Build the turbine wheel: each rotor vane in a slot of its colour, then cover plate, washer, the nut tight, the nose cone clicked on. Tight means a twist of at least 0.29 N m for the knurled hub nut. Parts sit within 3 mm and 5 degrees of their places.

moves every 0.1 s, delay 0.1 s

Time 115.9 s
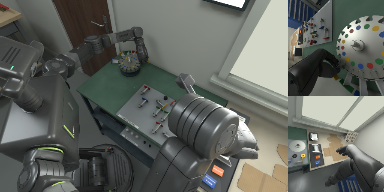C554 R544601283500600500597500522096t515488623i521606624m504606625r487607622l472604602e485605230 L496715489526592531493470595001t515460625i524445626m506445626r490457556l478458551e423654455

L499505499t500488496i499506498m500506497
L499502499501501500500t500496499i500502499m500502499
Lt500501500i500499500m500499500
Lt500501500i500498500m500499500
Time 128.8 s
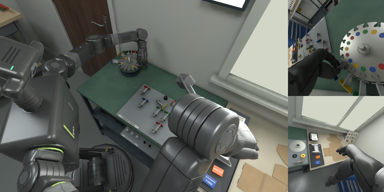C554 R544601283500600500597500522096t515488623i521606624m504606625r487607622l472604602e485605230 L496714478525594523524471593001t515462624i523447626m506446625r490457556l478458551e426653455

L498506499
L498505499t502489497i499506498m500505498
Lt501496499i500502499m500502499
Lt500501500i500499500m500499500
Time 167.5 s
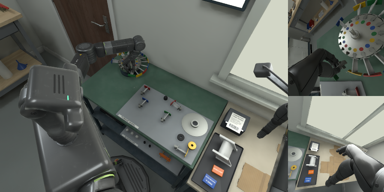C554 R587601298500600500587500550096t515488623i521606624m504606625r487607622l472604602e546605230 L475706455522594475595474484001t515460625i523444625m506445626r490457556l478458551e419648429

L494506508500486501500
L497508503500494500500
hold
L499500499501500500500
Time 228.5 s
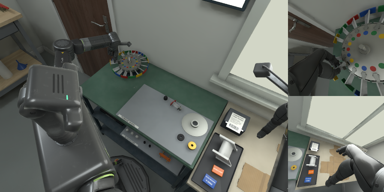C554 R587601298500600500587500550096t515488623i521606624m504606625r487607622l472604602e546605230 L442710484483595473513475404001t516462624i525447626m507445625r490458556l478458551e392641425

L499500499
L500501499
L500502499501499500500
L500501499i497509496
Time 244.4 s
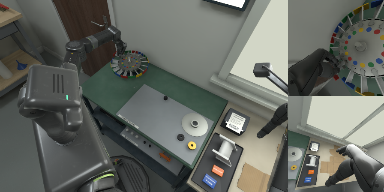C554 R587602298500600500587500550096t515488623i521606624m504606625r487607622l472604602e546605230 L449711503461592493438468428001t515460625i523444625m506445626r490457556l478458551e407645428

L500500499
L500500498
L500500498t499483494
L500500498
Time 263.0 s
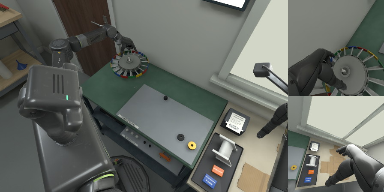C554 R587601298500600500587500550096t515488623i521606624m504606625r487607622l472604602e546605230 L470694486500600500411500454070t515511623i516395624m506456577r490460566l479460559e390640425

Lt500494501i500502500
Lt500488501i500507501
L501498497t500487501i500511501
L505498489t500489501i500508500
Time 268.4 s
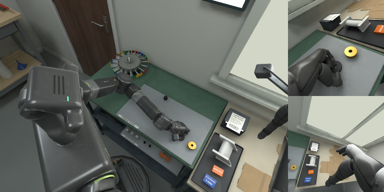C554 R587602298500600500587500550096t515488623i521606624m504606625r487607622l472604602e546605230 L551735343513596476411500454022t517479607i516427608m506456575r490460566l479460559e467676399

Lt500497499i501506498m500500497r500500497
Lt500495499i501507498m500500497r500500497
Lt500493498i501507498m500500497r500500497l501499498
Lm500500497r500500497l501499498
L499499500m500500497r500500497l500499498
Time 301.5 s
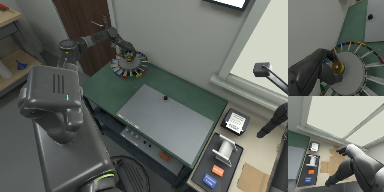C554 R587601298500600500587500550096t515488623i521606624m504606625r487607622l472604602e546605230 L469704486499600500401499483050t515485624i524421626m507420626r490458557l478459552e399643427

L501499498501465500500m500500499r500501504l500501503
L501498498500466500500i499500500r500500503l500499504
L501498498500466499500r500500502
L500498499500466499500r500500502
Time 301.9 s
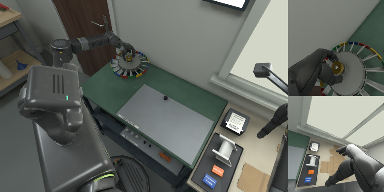C554 R587601298500600500587500550096t515488623i521606624m504606625r487607622l472604602e546605230 L469704486499600500422499437052t515487624i524420626m507420625r490460562l478460556e390640425

L500499499500463500500r500500502l500500501
L501498500500460500500r500500502e513499505
L502498500501456500500r500500502l500501501
L501498500501451500500
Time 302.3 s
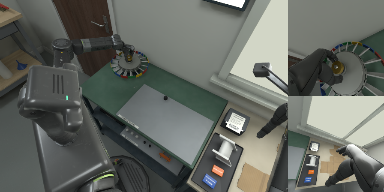C554 R587601298500600500587500550096t515488623i521606624m504606625r487607622l472604602e546605230 L470704486500600499466500406052t515487624i523420626m507420625r490460565l478460558e392640425

L500499499500449501500l501500501
L500499499500447501500l501500501
L500499499500447501500e552504506
L500499499499447501500
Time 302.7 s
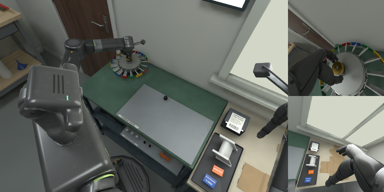C554 R587601298500600500587500550096t515488623i521606624m504606625r487607622l472604602e546605230 L470704486501600500539500408052t515487624i523420626m507420625r490460566l479460559e406642429

L500498499499447501500
L500500498499449501500
L500499497500457501500t500495500i500505500m500505500
L499499497500470501500
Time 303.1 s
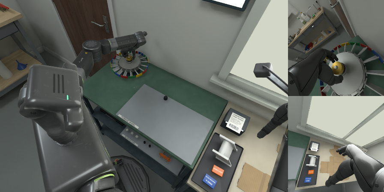C554 R587602298500600500587500550096t515488623i521606624m504606625r487607622l472604602e546605230 L470704487500600500591500459052t515487624i523420626m507420625r490460566l479460559e428644428

L499499498500483500500t500495500i500505500m500505500
Lt500496500i500505500m500499500
Lt500496500i500501500
Li500503499m500502499
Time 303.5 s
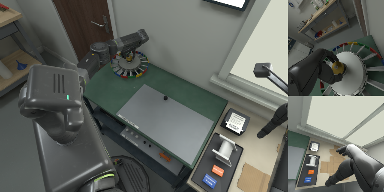C554 R587601298500600500587500550096t515488623i521606624m504606625r487607622l472604602e546605230 L470704486500600500598500480042t515481624i524425626m507423625r490460566l479460559e439646426

L500498499500503500500t501491499i499506499m500507499r500499498l500500498
L499498498500508500500t501484496i499510498m499510498r500500497
L499498499500519500500t501484496i499511498r500500497l501500497e477494507
L500498499500535500500i499511498r500500497
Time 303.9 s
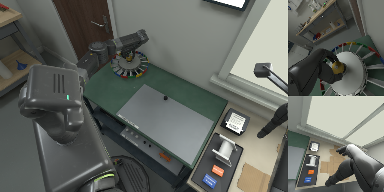C554 R587602298500600500587500550096t515488623i521606624m504606625r487607622l472604602e546605230 L470704486500600500596500471039t516479624i524425625m506425625r490460564l479460558e437646427

L499498498500546500500t499489498i499509499m501507499r500500497l501499498
L499498498500551500500m501507499r500500497l500500498
L499499498500552500500t500487498r500500497l500500498
L500499498500552499500t500486497l500500498
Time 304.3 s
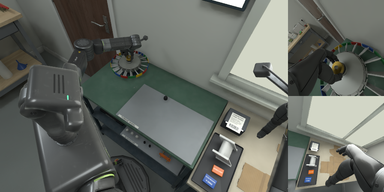C554 R587601298500600500587500550096t515488623i521606624m504606625r487607622l472604602e546605230 L470704486499600500557501418039t516480624i524426626m506426625r490460560l479460555e418643429

L500499498499551499500r500499497l500499498
L500499498499552500500t499486497l500499498
L499499498500550500500t499488497l500499498
L499499498500545499500t499489498i499508499r499499499
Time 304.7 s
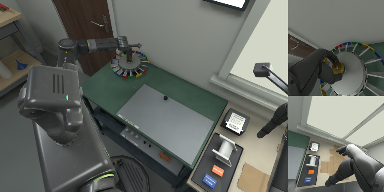C554 R587601298500600500587500550096t515488623i521606624m504606625r487607622l472604602e546605230 L470704486499600500485500401038t516479624i524426626m506425625r490459557l479459552e398641427

L499499498499542499500i499507498m500506498l500499499
L499499498499538499500r499499499
L499499498500535499500r500498499
L499499499500534500500t500487497i499509498m500508498
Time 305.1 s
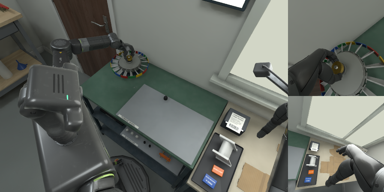C554 R587601298500600500587500550096t515488623i521606624m504606625r487607622l472604602e546605230 L470704486500600500432500426039t515479624i524426625m506425625r490458556l478458551e390640425

L499499499499533500500t501484497i499510499m500509498e508500503
L499499499499534500500
L499498499499535500500t501483497m500510498
L499499499500538500500t500485497i499510498m500509498
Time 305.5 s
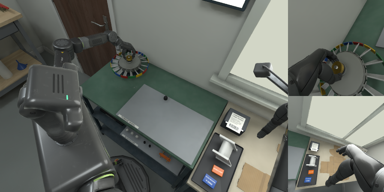C554 R587601298500600500587500550096t515488623i521606624m504606625r487607622l472604602e546605230 L469704486499600500405499467038t515479624i524426626m506425625r490457556l478458551e392640425

L500499499500541499500t500487497i499509498m500508498
L500499499500538499500t500488497i499508498m500507498
L500499499500527500500t500489498i499507499
L499498499500516501500m500506499
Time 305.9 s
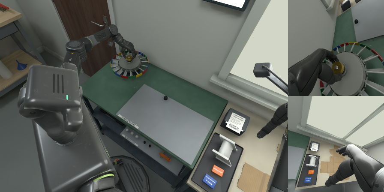C554 R587602298500600500587500550096t515488623i521606624m504606625r487607622l472604602e546605230 L470704486501600500402501520039t515480624i524427625m506426625r490457556l478458551e407645428

L499498499500508501500t500485497i499508498m500507498
Li499508498
L499498499501500500500
hold
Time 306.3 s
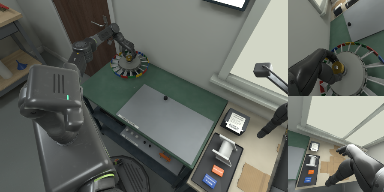C554 R587602298500600500587500550096t515488623i521606624m504606625r487607622l472604602e546605230 L469704486500600500405500531038t515480624i523427625m506426625r490457556l478458551e415646429

hold
Lt500487498
Lt500493499i500504499m500504499
L500498499500501500500t500499500i500501500m500501500
L499498499500498500500t500501500i500499500m500499500
L499498498500491500500t500501500i500498500m500498500e484495501
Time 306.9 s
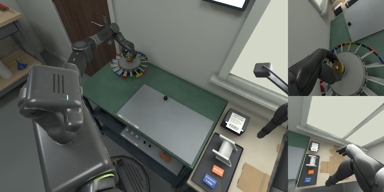C554 R587601298500600500587500550096t515488623i521606624m504606625r487607622l472604602e546605230 L469704486500600500405500531040t515481624i524426625m506425625r490457556l478458551e414646429

L499499498500480500500t500502500i500498500m500498500
L499499498500467500500t500502500i500498500m500498500
L500498498500460500500t500505500i499495500m500496500r500501502l500501501
L500498498500461499500t500504500i500496500m500497500r500502506l501502505
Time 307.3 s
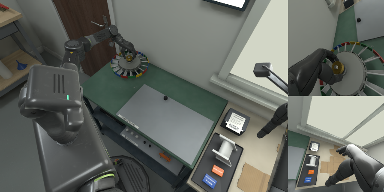C554 R587602298500600500587500550096t515488623i521606624m504606625r487607622l472604602e546605230 L469705486499600500400499503044t515483624i524424625m506423625r490457556l478458551e402643428

L501498498501463499500r500501504l500502503
L501498498501465500500r500503504l501502505
L501498498500466500500r500502504l500501504
L500499498500466500500
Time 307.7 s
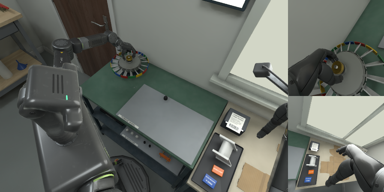C554 R587601298500600500587500550096t515488623i521606624m504606625r487607622l472604602e546605230 L469704486499600500413500450051t515486624i524420625m506420625r490459561l478460555e391640425

L500499499500465499500
L501498500500462499500r500500502l501500502
L501498500501459500500
L501498499501456501500r500499501e522500507
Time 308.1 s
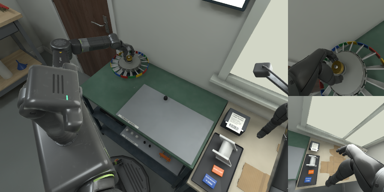C554 R587601298500600500587500550096t515488623i521606624m504606625r487607622l472604602e546605230 L469705486500600499449500414052t515487624i524420625m506420625r490461564l478461559e391640425

L501498499500452500500r500499501
L501497500500448500500
L500499500500447501500
L500499499500447501500e551504505
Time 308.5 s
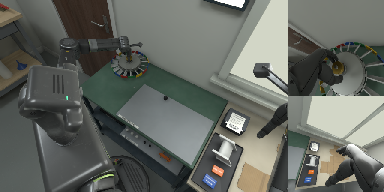C554 R587601298500600500587500550096t515488623i521606624m504606625r487607622l472604602e546605230 L470704486501600500515500401052t515487624i524420625m506420625r490460566l479461560e402640428

L500499499500447501500
L500498499499448501500
L500500498499449501500t500499500i500501500
L500499497499459501500t500495500i500505500m500505500
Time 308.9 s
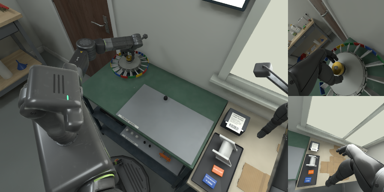C554 R587602298500600500587500550096t515488623i521606624m504606625r487607622l472604602e546605230 L470704487501600501579500439052t515487624i524420625m506420625r490460566l479461560e424643429

L499499497499473500500
L498499498500486500500t500495500i500505500m500505500
Lt500496500i499500500m500499500
Lt500499500i499500500m501500500
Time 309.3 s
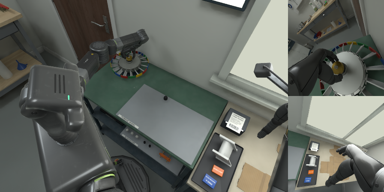C554 R587602298500600500587500550096t515488623i521606624m504606625r487607622l472604602e546605230 L470704486500600500598500479043t515482624i524424625m506424625r490460566l479461560e438645426

L500498499500500500500t500494499i499504499m500503499r500500499l500500499
L500498499500503500500t501487497i500508499m500508498r500500497l500500497
L500498498500509500500t501482496i500510498m500509497
L500498499500523500500t501484497m500509498r500500497l501500497e473493507
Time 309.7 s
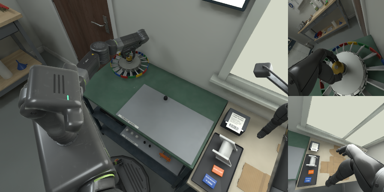C554 R587601298500600500587500550096t515488623i521606624m504606625r487607622l472604602e546605230 L470704486500600500598500478040t515480624i523425625m506425625r490460565l479461559e438645426

L499498499500538500500t501483496i499511498m500510498r500500497l501499497
L499498499500547499500r500500497
L499498499500551499500m500509498r500500497l500500498
L500499498500552500500r500500497l500500498
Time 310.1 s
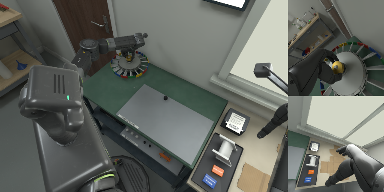C554 R587601298500600500587500550096t515488623i521606624m504606625r487607622l472604602e546605230 L470704486500600500576500435038t515479624i524426625m506426625r490460561l479460555e422643429

L500499498500552500500
L500498498500552500500i498509499r500499498l500499498
L500499498500552499500
L499499498500549499500
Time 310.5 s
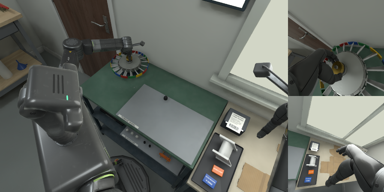C554 R587601298500600500587500550096t515488623i521606624m504606625r487607622l472604602e546605230 L470704486499600500510500400038t516479624i524426625m506426625r490460558l479460553e402641428

L499498498500544499500t500484497r499499499l500499499
L500499498499541500500
L500499498499537500500t500485497m501508498
L499499498499535500500t500486497i499509498r500499499
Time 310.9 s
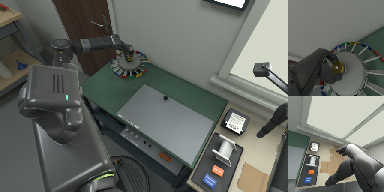C554 R587601299500600500587500550096t515488623i521606624m504606625r487607622l472604602e546605230 L470704486499600500446500416038t515479624i523426625m506426625r490458557l478459551e391640425

L499499498499533500500t500487497i499508498m501507498
L499499498499534500500t500488498m500507498r500499499e509499504
L499499499499534500500i499508499
L500499499499535499500t501486497i499509499m500508498
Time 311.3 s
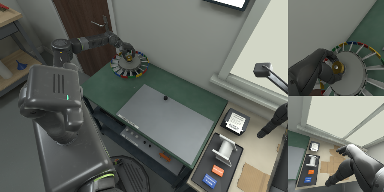C554 R587602298500600500587500550096t515488623i521606624m504606625r487607622l472604602e546605230 L469704486499600500412500452039t515479624i524426625m506425625r490458556l478458551e391640425

L500499499499538499500t501485497
L500499499500542500500t500485497
L500499498500536500500t500486497
L500499498500526500500
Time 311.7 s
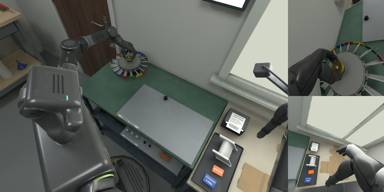C554 R587601298500600500587500550096t515488623i521606624m504606625r487607622l472604602e546605230 L469704486500600500400500505038t516479624i524426625m506426625r490457556l478458551e403643428

L500498498500515500500
Lt500487497i499508498m501507498
Li499507499
hold
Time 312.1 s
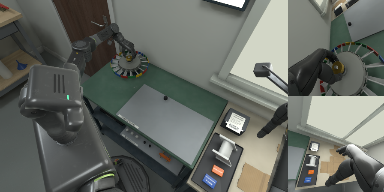C554 R587602299500600500587500550096t515488623i521606624m504606625r487607622l472604602e546605230 L469705486501600500405501530038t515480624i524426625m506426625r490457556l478458551e414645429

hold
Lt500493499i499504499m500503499
L499498498500501500500t500501500i500500499m499500500
L499499498500497500500i500499500m500499500
L500499498500490500500t500502500i500498500m500498500
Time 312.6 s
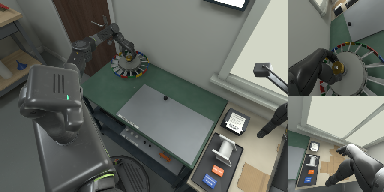C554 R587601298500600500587500550096t515488623i521606624m504606625r487607622l472604602e546605230 L469704486500600500405500530040t515481624i524426625m506425625r490457556l478458551e414645429

L499498499500478501500t500502500i500498500m501497500
L499498499501465501500t500503500i500497500m500497500
L499498498501459500500t500504500i500496500m500496500r500502503l500501503
L500498497501461499500r500502506
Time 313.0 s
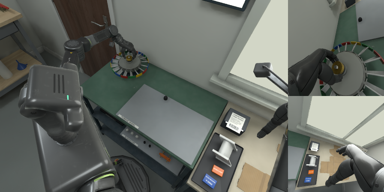C554 R587601298500600500587500550096t515488623i521606624m504606625r487607622l472604602e546605230 L469705486499600500400499500046t515484624i524423625m506422625r490457556l478458551e402643428

L501498498500464499500r500502506l501503504
L501499498500465499500r500500503l501501504
L501499499500465499500r500500502l501501504
L500499499500466500500r500500502
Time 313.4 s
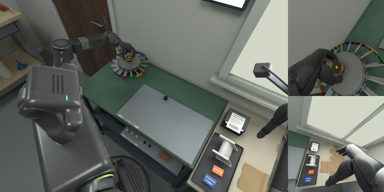C554 R587601298500600500587500550096t515488623i521606624m504606625r487607622l472604602e546605230 L469705486499600500414499448052t514487624i524420625m506420625r490460562l479461556e391640425

L500498499500465500500r500500502l500500502
L501498499501462500500r500500502
L501498499501459500500r500500502l500500501
L501498500500455500500
